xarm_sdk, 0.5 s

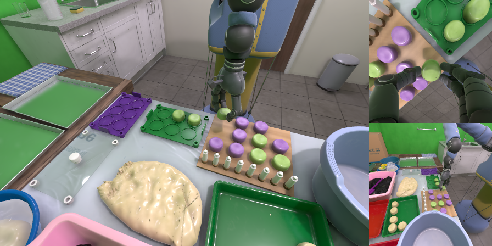R 622 -34 84, 1 1 -100, -80 -59 -1, 41, tips 0 -32 176, 15 32 178, -15 31 178. Camera 1119 -44 520, -66 -20 -72, -27 96 -2
arm.set_servo_cartesian([622.3, -34.3, 84.5, -179.4, 0.0, -53.6])
arm.set_gripper_position(230)
arm.move_thumb(0.0, -32.4, 176.4)
arm.move_index(15.2, 31.7, 177.6)
arm.move_middle(-15.2, 31.1, 177.8)

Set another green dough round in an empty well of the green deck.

arm.set_servo_cartesian([621.5, -164.3, 83.0, -179.9, -0.1, -47.7])
arm.set_gripper_position(145)
arm.move_thumb(0.0, -29.4, 175.3)
arm.move_index(15.2, 29.2, 177.1)
arm.move_middle(-15.2, 28.7, 177.3)
